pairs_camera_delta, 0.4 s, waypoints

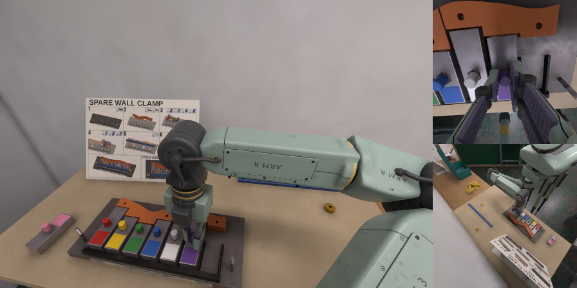R -55 214 423, -1 86 52, 96 15 -22, 14. Base. Camera 480, 0 -84 -54

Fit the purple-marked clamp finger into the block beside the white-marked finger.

position x=+0 y=+2 z=+0 grip=+10
